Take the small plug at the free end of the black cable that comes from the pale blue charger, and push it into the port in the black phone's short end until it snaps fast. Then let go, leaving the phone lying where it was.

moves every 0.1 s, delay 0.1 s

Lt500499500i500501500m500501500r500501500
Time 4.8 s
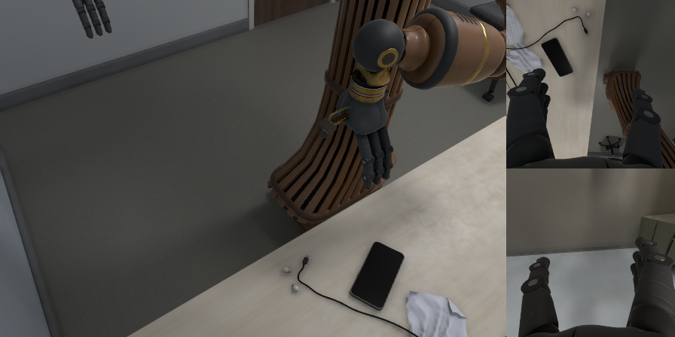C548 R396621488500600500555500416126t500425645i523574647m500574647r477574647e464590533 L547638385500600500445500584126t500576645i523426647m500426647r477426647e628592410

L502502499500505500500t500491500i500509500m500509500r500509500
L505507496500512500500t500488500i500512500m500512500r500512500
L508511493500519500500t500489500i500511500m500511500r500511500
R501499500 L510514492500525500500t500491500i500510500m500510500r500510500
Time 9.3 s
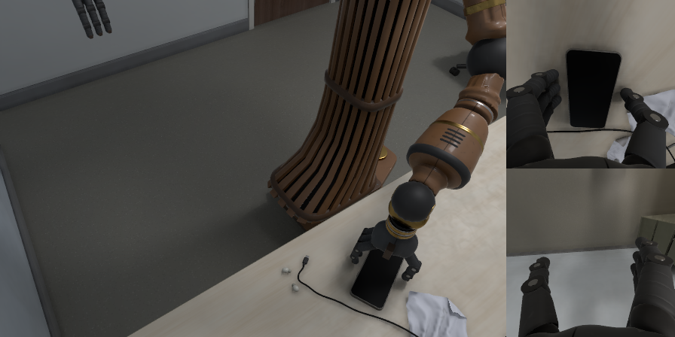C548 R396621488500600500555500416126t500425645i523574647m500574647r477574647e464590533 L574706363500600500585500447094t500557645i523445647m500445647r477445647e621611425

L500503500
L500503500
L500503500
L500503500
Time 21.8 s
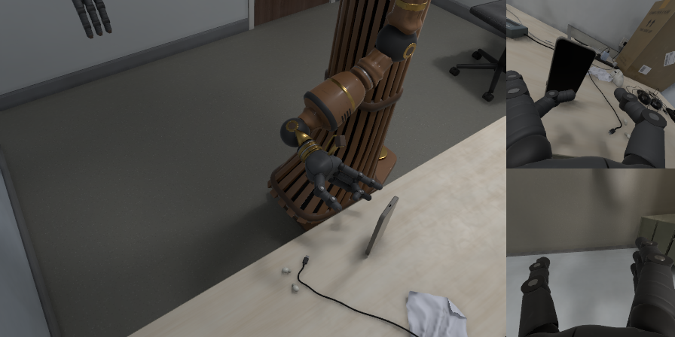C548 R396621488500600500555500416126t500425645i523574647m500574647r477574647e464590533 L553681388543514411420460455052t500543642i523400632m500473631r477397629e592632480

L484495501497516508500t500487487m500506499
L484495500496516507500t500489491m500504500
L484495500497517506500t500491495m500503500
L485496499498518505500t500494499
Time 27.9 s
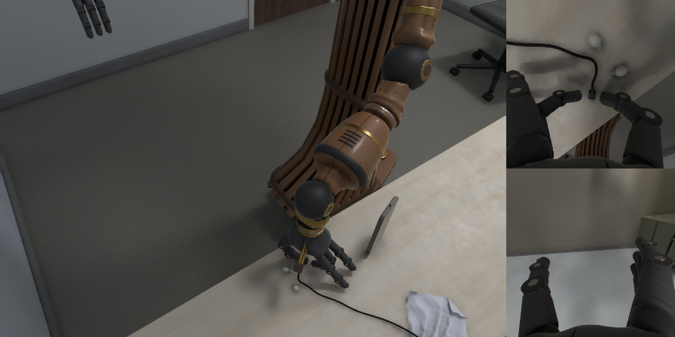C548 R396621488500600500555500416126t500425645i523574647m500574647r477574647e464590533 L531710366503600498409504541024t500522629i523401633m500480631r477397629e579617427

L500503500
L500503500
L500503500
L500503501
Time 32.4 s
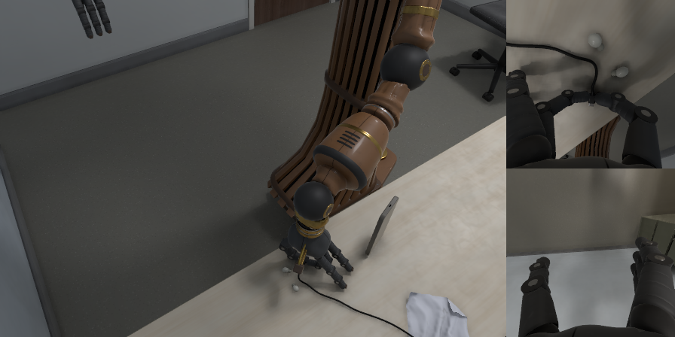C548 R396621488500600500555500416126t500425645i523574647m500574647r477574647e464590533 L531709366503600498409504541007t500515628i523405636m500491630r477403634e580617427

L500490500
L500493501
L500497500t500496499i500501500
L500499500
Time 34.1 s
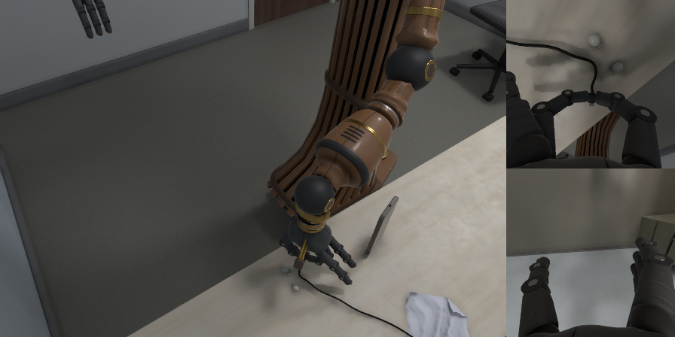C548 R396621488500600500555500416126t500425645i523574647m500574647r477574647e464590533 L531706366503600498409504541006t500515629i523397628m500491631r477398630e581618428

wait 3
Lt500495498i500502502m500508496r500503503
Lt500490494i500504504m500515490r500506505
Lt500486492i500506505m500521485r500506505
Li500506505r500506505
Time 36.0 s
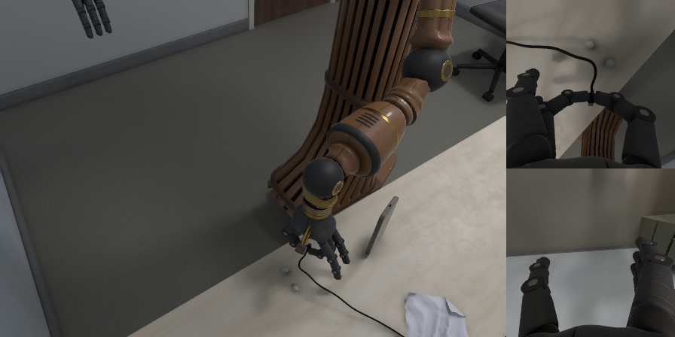C548 R396621488500600500555500416126t500425645i523574647m500574647r477574647e464590533 L530696365493599489414500551005t500514629i523420644m500491631r477416643e596620431

L499489499490513510500i500502501r500502501
L499488499490513510500
L499487499490513511500
L499487498490513510500
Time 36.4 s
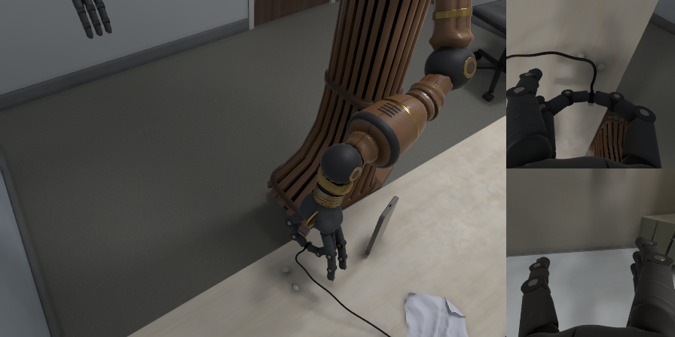C548 R396621488500600500555500416126t500425645i523574647m500574647r477574647e464590533 L529691364475594477426497567005t500514629i523422645m500491631r477418644e610620433

L499486498490512510500
L498486498489512511500
L498486498489512511500
L498485498489511511500
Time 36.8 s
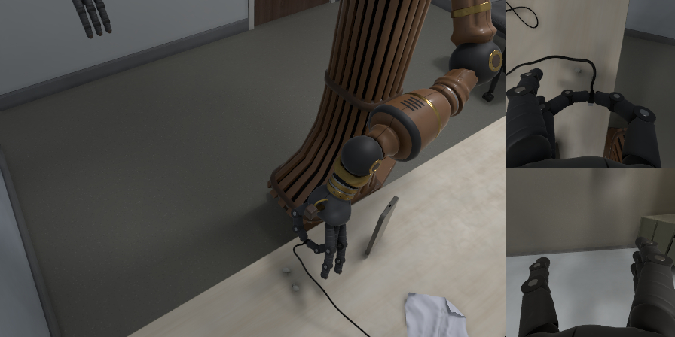C548 R396621488500600500555500416126t500425645i523574647m500574647r477574647e464590533 L528684363456584469441499581005t500514629i523423645m500491631r477418644e621616433

L498484499488510511500
L498484499488508512500
L498484499488507513500
L498484500488505514500
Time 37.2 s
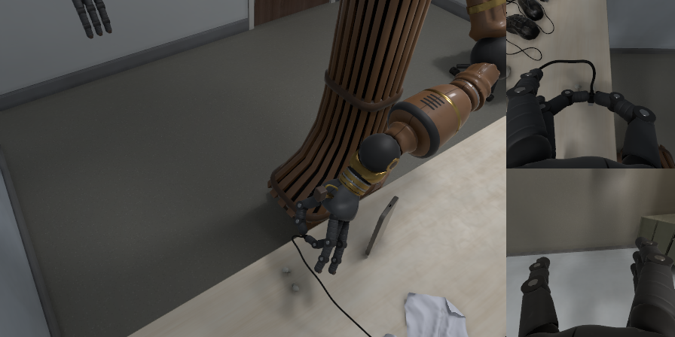C548 R396621488500600500555500416126t500425645i523574647m500574647r477574647e464590533 L526677362438569463452504588005t500514629i523423645m500491631r477418644e630612433

L498484501488503515500
L499484502488500515500
L500486502489498515500
L500489502492497511500
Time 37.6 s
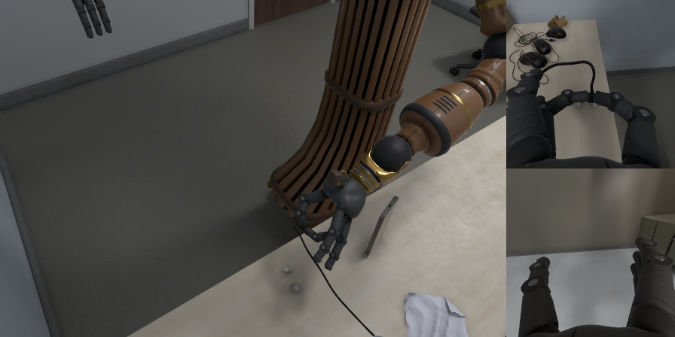C548 R396621488500600500555500416126t500425645i523574647m500574647r477574647e464590533 L525670363424546454454510588005t500514629i523423645m500491631r477418644e634612437

L500493502496497507500
L499494503497498506500
L500496502497498506500
L501496501497497505500
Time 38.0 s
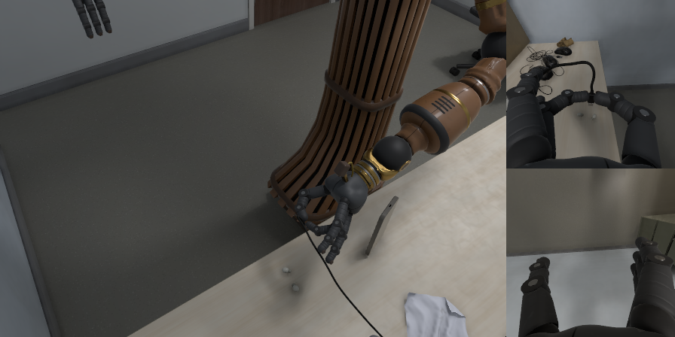C548 R396621488500600500555500416126t500425645i523574647m500574647r477574647e464590533 L525666363421533449449511585005t500514629i523423645m500491631r477418644e635613440

L501495502497496505500
L502492503495493508500
L503489505494490512500
L503488506495488514500
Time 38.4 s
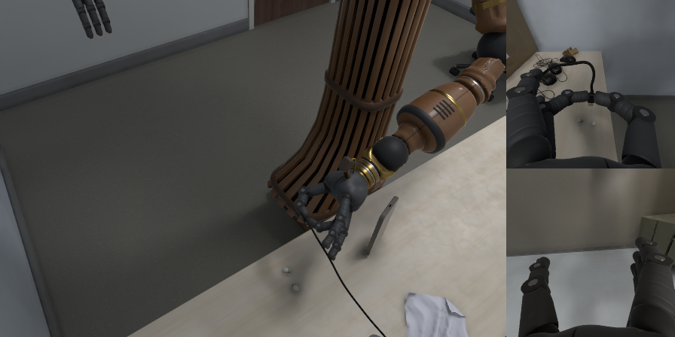C548 R396621488500600500555500416126t500425645i523574647m500574647r477574647e464590533 L526663364423518439439509579005t500514629i523423645m500491631r477418644e634616446

L503488506495487514500
L504489505496486512500
L505490505497485512500
L506490506497485512500
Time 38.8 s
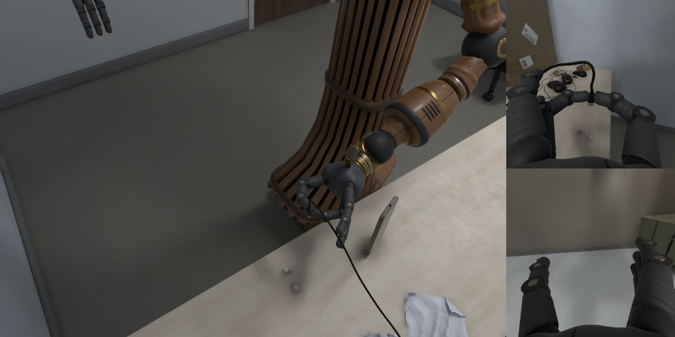C548 R396621488500600500555500416126t500425645i523574647m500574647r477574647e464590533 L528658366434503425425501566005t500514629i523423645m500491631r477418644e629622456

L506490506497485511500
L507490506498484510500
L508492506499483510500
L509492506500483509500
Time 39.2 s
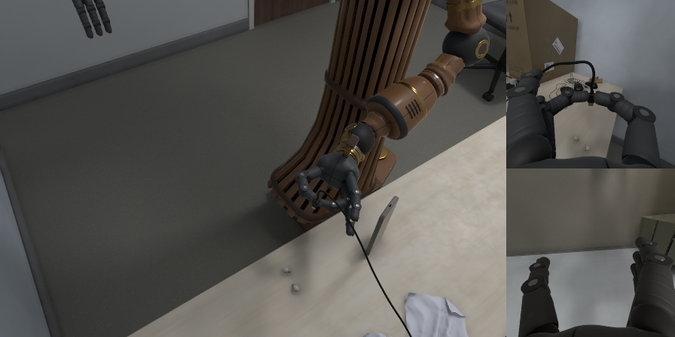C548 R396621488500600500555500416126t500425645i523574647m500574647r477574647e464590533 L532653368457490410411488544005t500514629i523423645m500491631r477418644e622627466

L510492506500483508500
L511492507500483508500
L512493507500482507500
L514494506501481506500
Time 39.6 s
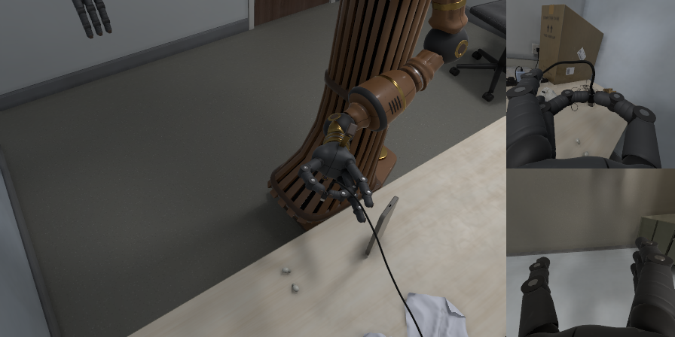C548 R396621488500600500555500416126t500425645i523574647m500574647r477574647e464590533 L537651371480487403405478523005t500514629i523423645m500491631r477418644e614629473

L515494506501482506500
L517494506502482505500
L519495506502481504500
L520497505503481503500
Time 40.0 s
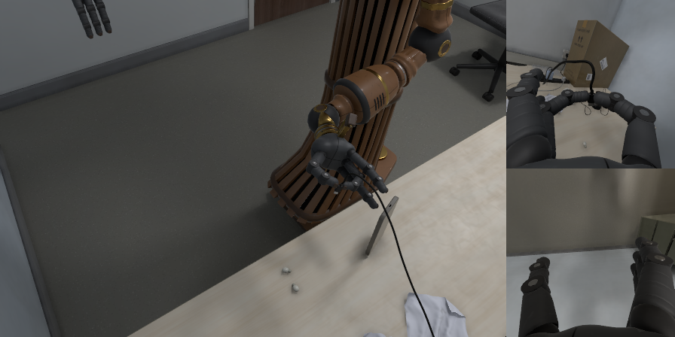C548 R396621488500600500555500416126t500425645i523574647m500574647r477574647e464590533 L545648373509489401405470495005t500514629i523423645m500491631r477418644e608631476

L521499505503481501500
L521500505503481500500
L521501505504481499500
L522503504505481498500
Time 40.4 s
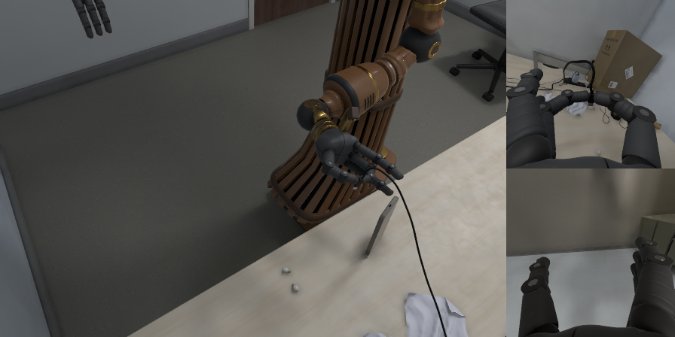C548 R396621488500600500555500416126t500425645i523574647m500574647r477574647e464590533 L556648376540495408412470464005t500514629i523423645m500491631r477418644e602632475

L522506503506482497500
L520508503506482495500
L519509502506482494500
L518510501507483493500
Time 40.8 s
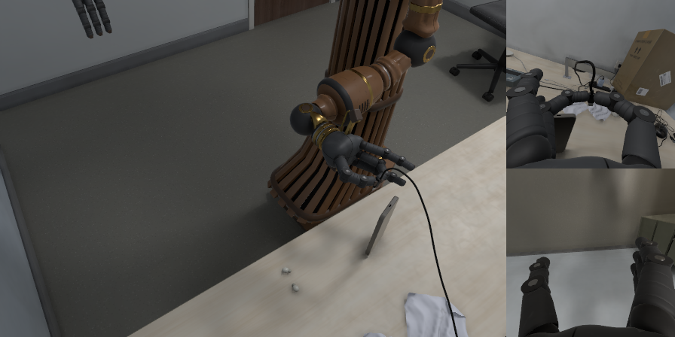C548 R396621488500600500555500416126t500425645i523574647m500574647r477574647e464590533 L564651377560498420422479441005t500514629i523423645m500491631r477418644e598632469

L517510501507484492500
L516510501507485492500
L514511500507486492500
L509513500505490495500
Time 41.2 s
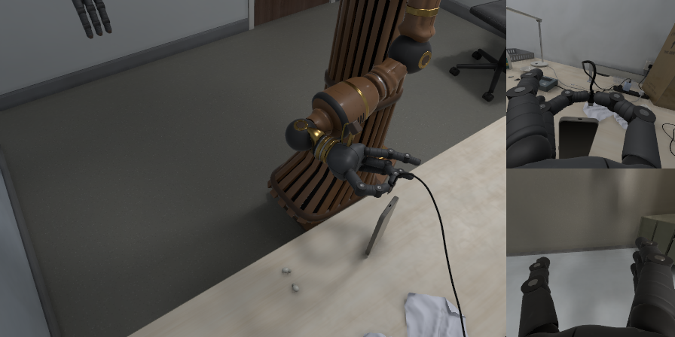C548 R396621488500600500555500416126t500425645i523574647m500574647r477574647e464590533 L572656378577497436436495423005t500514629i523423645m500491631r477418644e593631461

L504515501502496498500
L501514501
L500511501
L500506500
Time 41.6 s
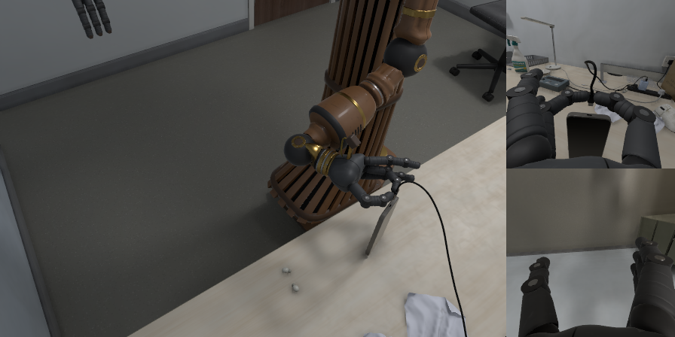C548 R396621488500600500555500416126t500425645i523574647m500574647r477574647e464590533 L574663378581496441441499419005t500514629i523423645m500491631r477418644e590631460

hold
hold
hold
L501501501
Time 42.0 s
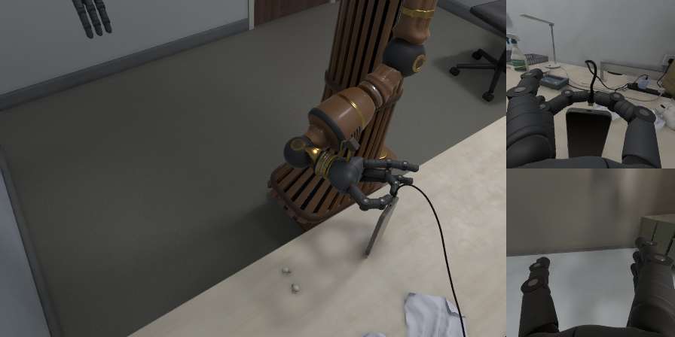C548 R396621488500600500555500416126t500425645i523574647m500574647r477574647e464590533 L574663378581496441441499419005t500514629i523423645m500491631r477418644e590631460

L501502501
L500502500
L500502500
hold
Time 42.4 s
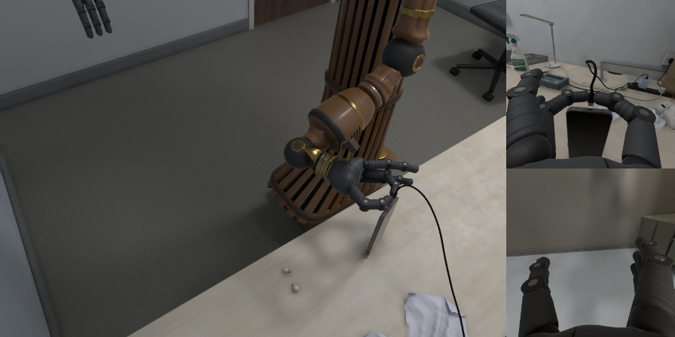C548 R396621488500600500555500416126t500425645i523574647m500574647r477574647e464590533 L574664378581496441441499419005t500514629i523423645m500491631r477418644e589631459

hold
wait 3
L500501500
L500502501
hold
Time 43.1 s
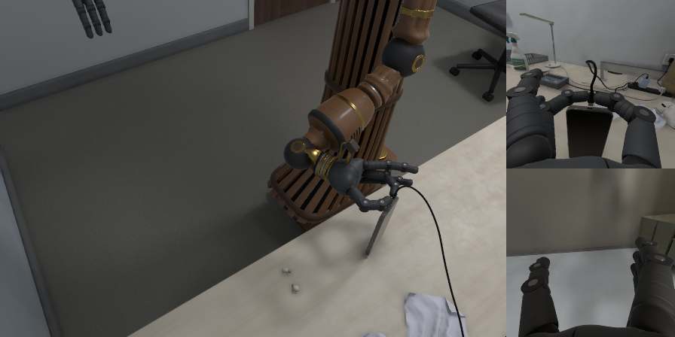C548 R396621488500600500555500416126t500425645i523574647m500574647r477574647e464590533 L574665378581496441441499419005t500514629i523423645m500491631r477418644e589631460

L501501501
L501501500
hold
L500500499
